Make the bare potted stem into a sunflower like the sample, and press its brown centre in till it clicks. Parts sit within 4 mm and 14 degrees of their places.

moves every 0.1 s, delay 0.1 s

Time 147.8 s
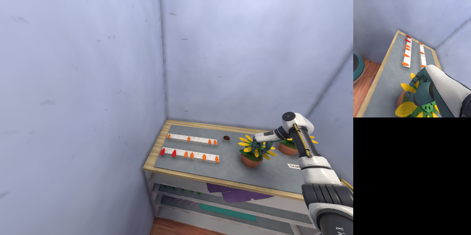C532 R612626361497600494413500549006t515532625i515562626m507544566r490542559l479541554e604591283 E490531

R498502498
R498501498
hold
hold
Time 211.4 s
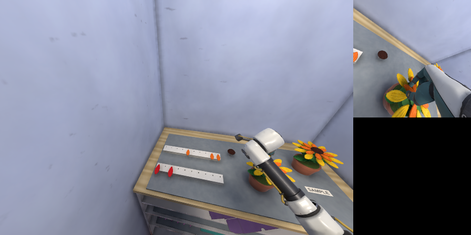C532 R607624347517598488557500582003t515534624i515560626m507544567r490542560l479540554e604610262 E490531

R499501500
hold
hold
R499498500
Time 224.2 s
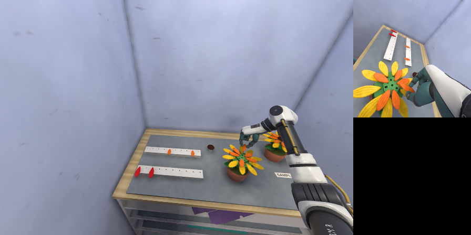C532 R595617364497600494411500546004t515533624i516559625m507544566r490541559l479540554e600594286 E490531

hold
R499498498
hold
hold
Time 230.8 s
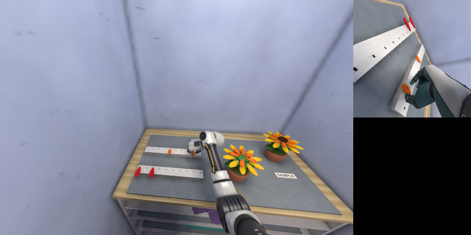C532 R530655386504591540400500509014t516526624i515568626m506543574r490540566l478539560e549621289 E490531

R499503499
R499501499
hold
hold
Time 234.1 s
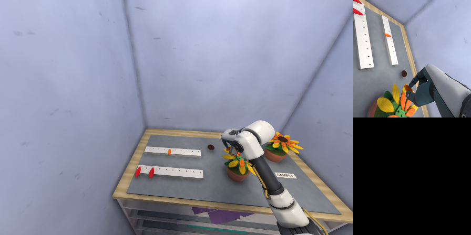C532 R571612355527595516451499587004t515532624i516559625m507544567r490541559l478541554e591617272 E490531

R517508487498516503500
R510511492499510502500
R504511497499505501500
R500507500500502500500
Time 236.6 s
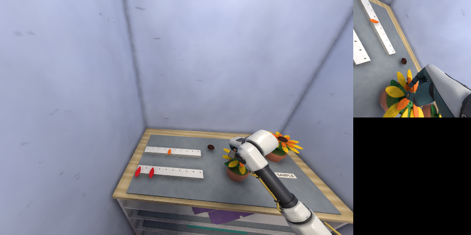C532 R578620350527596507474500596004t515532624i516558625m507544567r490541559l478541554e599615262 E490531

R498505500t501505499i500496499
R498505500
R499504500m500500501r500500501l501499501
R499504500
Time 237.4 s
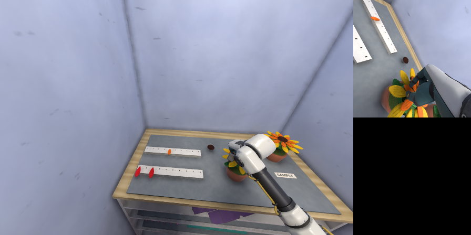C532 R578625351527596507474500596004t516533624i516559626m507544568r490541560l479540555e598617260 E490531

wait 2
Rt500503499i500497499
Rt500501500i500499500
Rt500498500i500502500
Rt500496500i499504500
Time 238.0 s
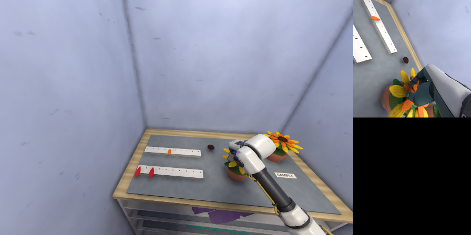C532 R578625351526596507474500596005t516532624i515560626m507544568r490541560l479540555e598617260 E490531

Rt500492500i499509500m500500501r500500501l500500501
Rm500499503r500500502l500500502
Rt500497500i500504500m500499504r500500503
Rl500500502
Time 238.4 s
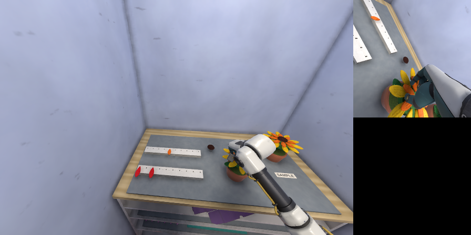C532 R578625351527596507474500596016t516525624i515568626m507543570r490541562l479540556e598617260 E490531

R498496499m500500502r500500502l500500502
R498492499m500500502r500500502
R496487501
R492481503500498500500m499501502l500499501
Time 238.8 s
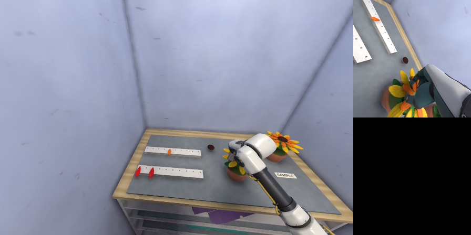C532 R578624351527596507474500596015t516525624i515568626m507543573r490541564l478540558e598616260 E490531

R482481507500494500500r500499501
R469488512500488500500
R456498519500483500500l501500501
R446506523499479500500
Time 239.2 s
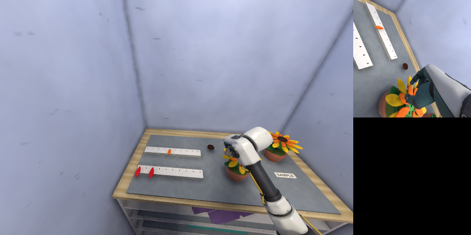C532 R570618354525596510463500593015t516525624i515568626m506543574r490540566l478539559e589620268 E490531

R440510525499477500500
R436514526500476500500
R436516526500475501500
R437518526500475501500
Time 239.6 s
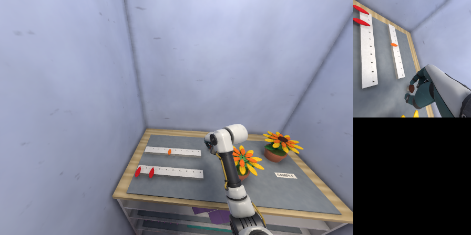C532 R547623364521596516437500578015t516525624i515568626m506544574r490540566l479539560e559627279 E490531

R438519526500475501500
R437520527500475500500
R438520526500475500500
R440521525500476501500
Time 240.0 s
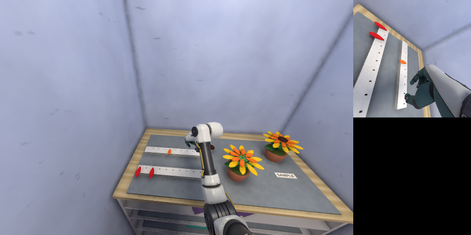C532 R522631375514597521415501552015t516525624i515568626m506544574r490540566l479539560e538624286 E490531

R443522524500478501500
R449521522500480501500
R456519518500483501500
R464518515501485501500
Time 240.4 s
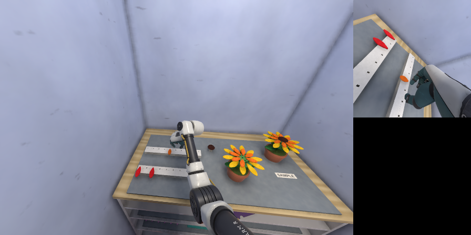C532 R503639384507597523404501528015t516525624i515568626m506544574r490540566l479539560e527614294 E490531

R471517512501488500500
R479516509501492500500
R487514505500495500500
R495511502
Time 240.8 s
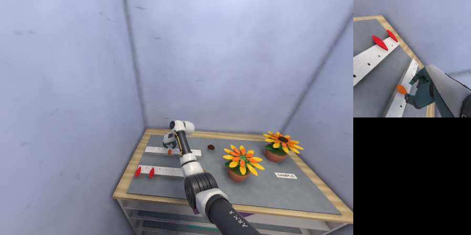C532 R490648390503597524400500510015t516525624i515568626m506544574r490540566l479539560e522605300 E490531

R499506500
R500502499
hold
hold
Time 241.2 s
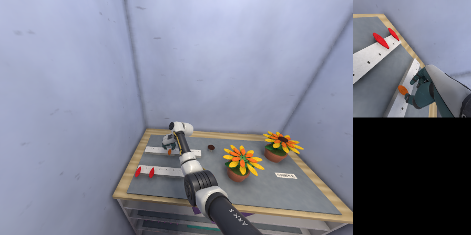C532 R489650390502597524400500509015t516525624i515568626m506544574r490540566l479539560e522603301 E490531

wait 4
R500498498
hold
R500498498
R500498498
hold
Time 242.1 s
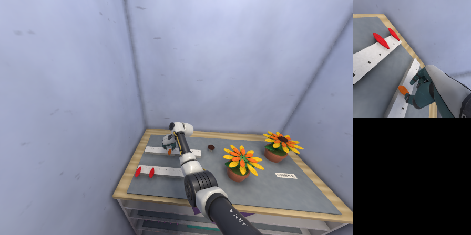C532 R489650390502597524400500509015t516525624i515568626m506544574r490540566l479539560e522604301 E490531

hold
R499502499
R499506499500501500500
R499510499
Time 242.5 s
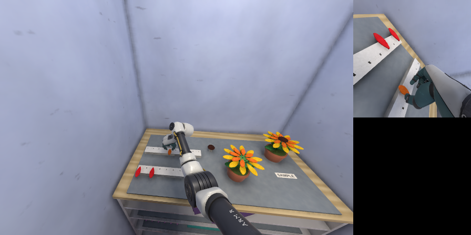C532 R489651390502597524400500509015t516525624i515568626m506544574r490540566l479539560e522604301 E490531

R500511499501501500500
R500511498
R499509498
R499506498
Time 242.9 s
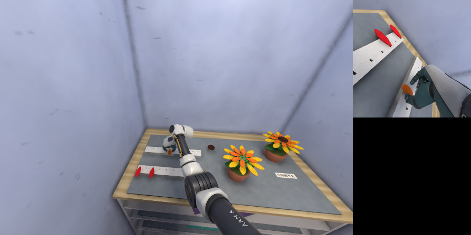C532 R489655390503597524400500510015t516525624i515568626m506544574r490540566l479539560e522605300 E490531

R499503499
hold
hold
Ri500500499
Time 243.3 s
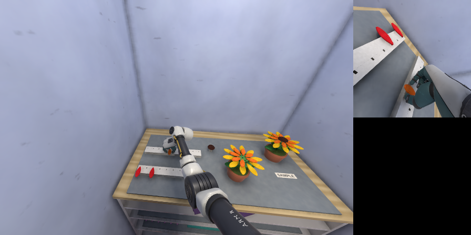C532 R489658390502597525400500510015t516525624i515568626m506544574r490540566l479539560e522605301 E490531

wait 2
Rt500505500i500496500
Rt499505500i499497500
hold
Rt500504500i500496500
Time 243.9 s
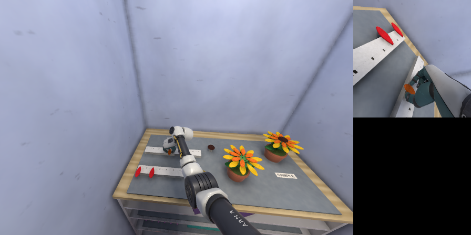C532 R489658390503597525400500510010t515529624i515565625m506544574r490540566l479539560e522605301 E490531

Rt500504500
Rt500504500i500496500
Rt500501500i500499500
Rt501505498i501495498m500500498r500500499l500500499
Rt501506498m500500497r500500497l500500497
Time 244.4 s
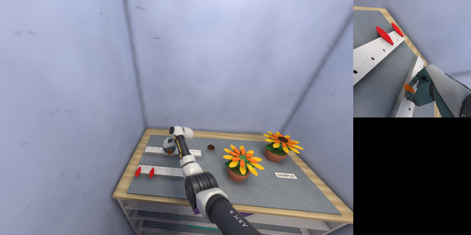C532 R489658390503597525400500510007t515531625i515563626m506544574r490540566l479539560e522605301 E490531

Rt501507498i501494498
R499496499m500500497r500500497
R499493499i500495499m500500497r500500497l500500498
R499488499m500500497l500501498
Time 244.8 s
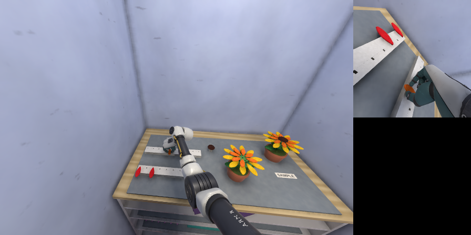C532 R489658390503597524400500510005t515532624i516562625m506544571r490540563l479539557e522605301 E490531

R499484498m500500497r500501498l500501498
R500482498
R500482499
R502481498m500500498r499501499l500500499
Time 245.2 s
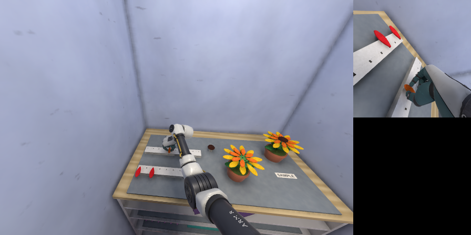C532 R489653390502597525400500510005t515533624i515561625m506544568r490541560l478540555e522605300 E490531

R505480497501500500500
R513478494502499500500
R524476490503497500500
R536473486505496500500
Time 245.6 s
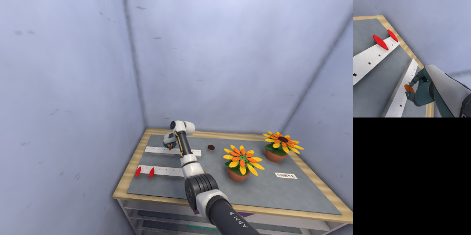C532 R492645389502597526400500509004t515533624i515561625m506544566r490541559l478540554e523607299 E490531

R546472481506495500500
R554471478506494500500
R560470475505493500500
R564471474504492501500
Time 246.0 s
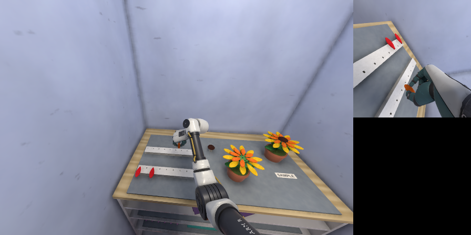C532 R508635383500594533400499503004t515534624i515561625m506544566r490541559l478540554e534615295 E490531

R566472472503492501500
R566474471501492500500
R566476470500493500500
R565478470498493500500
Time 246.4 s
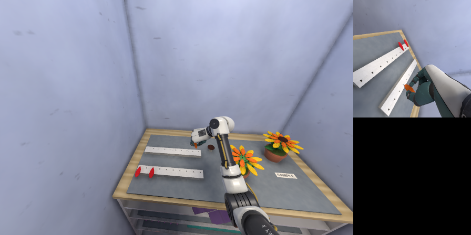C532 R533625373496592538400499493004t515534624i515561625m506544566r490541559l478540554e561618291 E490531

R566479469496493500500
R566480468495492500500
R565482468493493499500
R562485468492493498500
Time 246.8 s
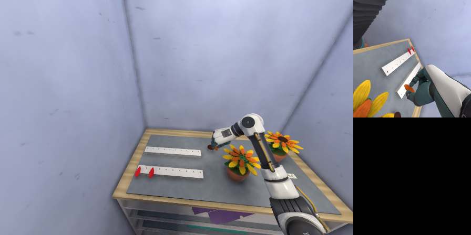C532 R559617361493594534401499483004t515534624i516561625m506544566r490541559l478540554e593607282 E490531

R556489470491494498500
R548493472490494498500
R541496476489495497500
R533500480490496497500
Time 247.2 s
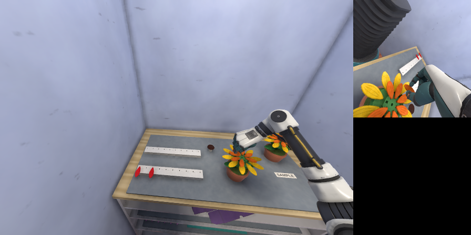C532 R581613349493597523403499475004t515534624i516561625m506544566r490541559l478540554e610591274 E490531

R525504483491497497500
R516507488494498497500
R507508493
R502506497499500499500
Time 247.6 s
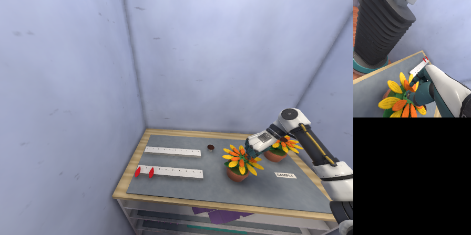C532 R592615342496599511404499470004t515534624i516561625m506544566r490541559l478540554e613588272 E490531

R499503499
hold
hold
hold
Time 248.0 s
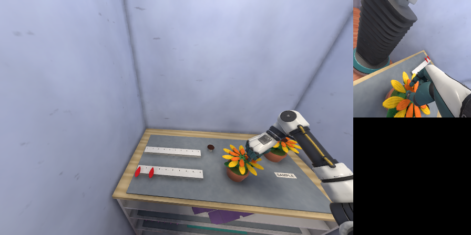C532 R593617342497599510404500470004t515534624i516561625m506544566r490541559l478540554e613589271 E490531

hold
R499499500
R499501501
R499503502
R499504501500501500500
R499504500
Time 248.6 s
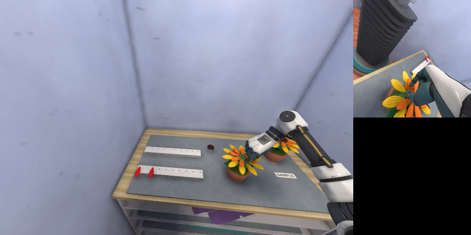C532 R593618342497599510405500470004t515534624i516561625m506544566r490541559l478540554e612589272 E490531

R499505499
R499505499
R499505499
R499505499
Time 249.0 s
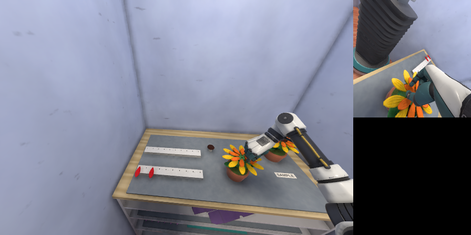C532 R593620342497599510404500471004t515534624i516561625m506544566r490541559l478540554e612590272 E490531

R499505499
R499504499
R498504499
R498503500
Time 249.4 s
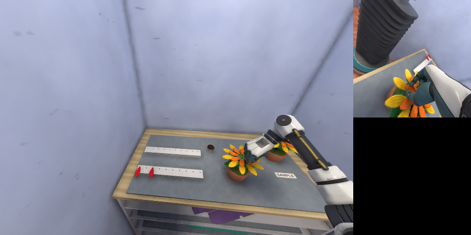C532 R593623342497599510404500471004t515534624i516561625m506544566r490541559l478540554e611591271 E490531

R499503500
R499502500
R499501499t499504499i501495499
hold
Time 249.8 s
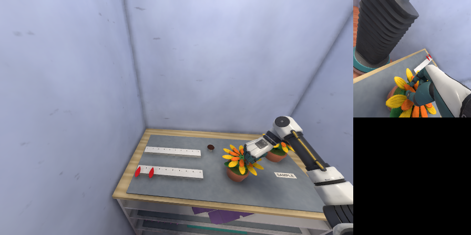C532 R593625343497599510404500471004t516534624i516561625m506544566r490541559l478540554e611592272 E490531

hold
Rt499503499i500496499
Rt500501500i500498500
Rt500499500i500501500
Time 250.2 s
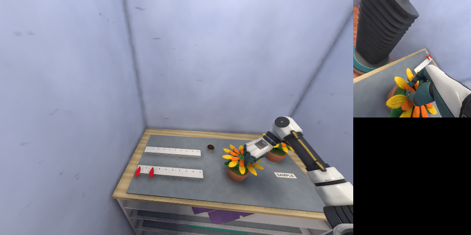C532 R593625343497599510404500471004t516534624i516560625m506544566r490541559l478540554e611592271 E490531

Rt500498500i500503500
Rt500496500i500505500
Rt500496500
Rt500496500m500500502r500500501l500500501
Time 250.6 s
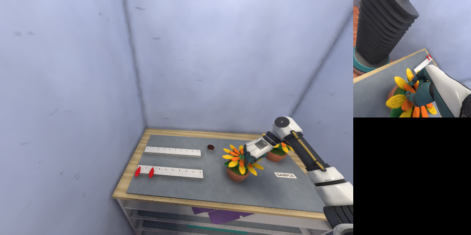C532 R593625343497599510404500471007t516531624i516563625m506544566r490541559l478540554e611592271 E490531

Ri500502500r500500502l500500502
Rt499498500i499501500m500500502r500500503l500500503
R499497499i499501500m500500502r500501503l500500502
R499494499m500500502r500500502l501500502
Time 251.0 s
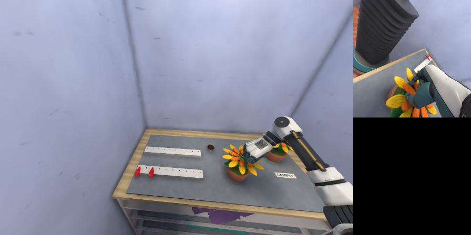C532 R593625343497599510404500471013t515527624i516567625m506544568r490541561l478540556e611592271 E490531

R499491499t500499500m500500502r500500502
R499489499m500500502l501500501
R499486499m500500502r500500502l500500501
R499484499m500500502
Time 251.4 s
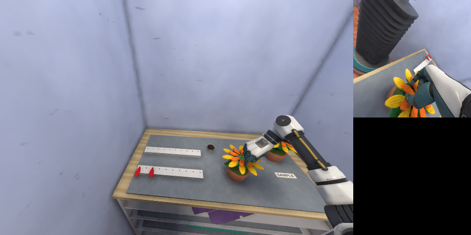C532 R593623342497599510404500471014t515526624i515567625m506544570r490542564l478540558e611591271 E490531

R499487499m500500502r500499501l500499501
Rm500500502r500499501
R499497499m500500502
Rm500500502l501500501
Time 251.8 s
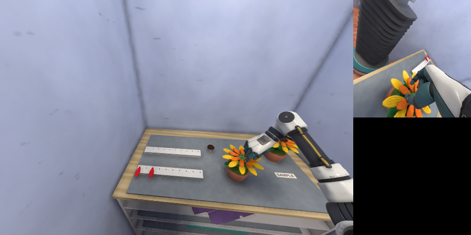C532 R593619343497599510404500471014t515526624i515567625m506543572r490541565l478540559e612590272 E490531

Rm500500502
R499498500t500492500i500507500
R498497503500502500500t500483500i500517500
R496495507500506500500
R493494513501511499500
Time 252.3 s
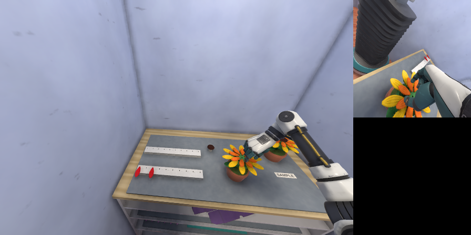C532 R593618343497599510404500473030t515516624i515578626m506543574r490541566l479539560e611590273 E490531

R490493519501517499500
R488492526501523499500
R485492532501529499500
R482494538500535499500
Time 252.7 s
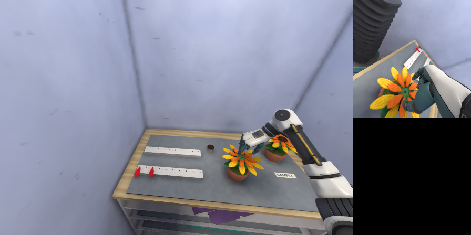C532 R589616352501599511400501497040t515509624i515584625m506543574r490541566l479539560e609592275 E490531

R480497541500539499500
R480500543500541499500
R479503542500543499500
R479507541500543500500
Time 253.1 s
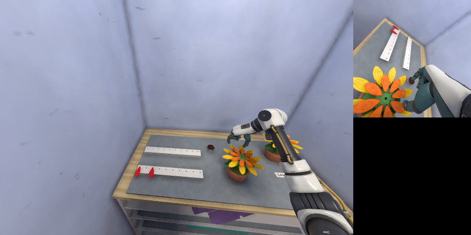C532 R583616368507599508412502548040t515509624i515584625m506543574r490541566l479539560e599599282 E490531

R479511539500544500500
R480514537500543501500
R480517535500543501500
R481522533500543502500
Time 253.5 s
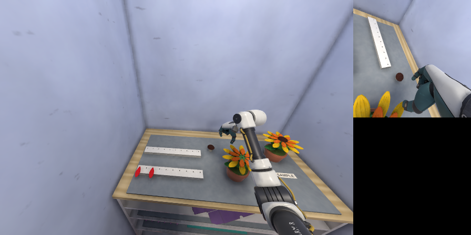C532 R575621383508600502453502588040t515509624i515584625m506543574r490541566l479539560e580608292 E490531

R481526531500543502500
R482528527500540502500
R484529522501535502500
R487529517502530502500
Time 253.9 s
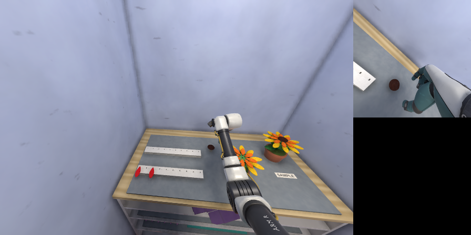C532 R568631395504600498507502600040t515509624i515584625m506543574r490541566l479539560e559611298 E490531

R489529512502526502500
R491526508502520501500
R493523505502515501500
R496517502501508500500
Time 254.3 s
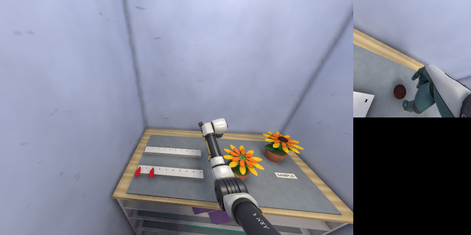C532 R564642400500600499538500592040t515509624i515584625m506543574r490541566l479539560e549611300 E490531

R499511500
R500504499
hold
hold
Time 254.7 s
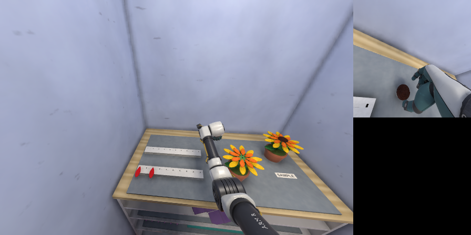C532 R564647401500600500543500590040t515509624i515584625m506543574r490541566l479539560e547611300 E490531

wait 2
R499503498
R499508498
R499514498
R499515499
